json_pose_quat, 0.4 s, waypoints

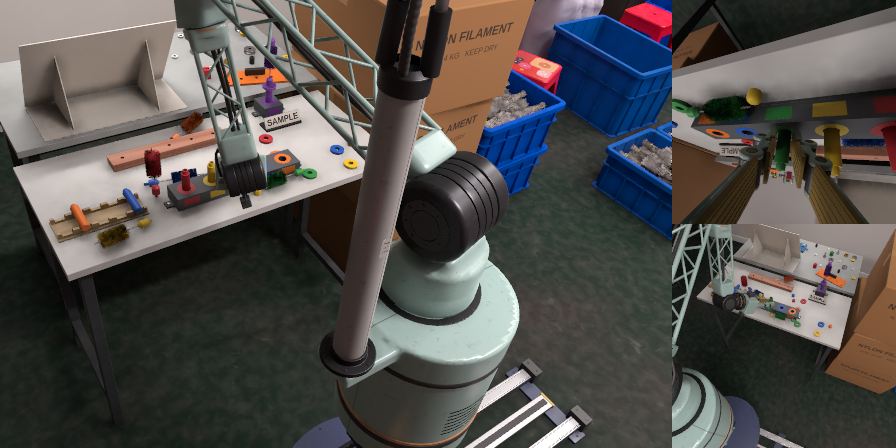R 743 -8 829, 73 -35 -58, 42 91 -1, 23. Base. Camera -435 635 1858, 56 -49 -67, -57 -81 11
{"arm": {"position": [0.743, -0.008, 0.829], "rotation": [0.444, 0.191, 0.869, -0.104], "gripper": 0.023}, "base": [0.000, 0.000, 0.000]}

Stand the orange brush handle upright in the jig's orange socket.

{"arm": {"position": [0.738, -0.006, 0.837], "rotation": [0.441, 0.193, 0.871, -0.100], "gripper": 0.030}}
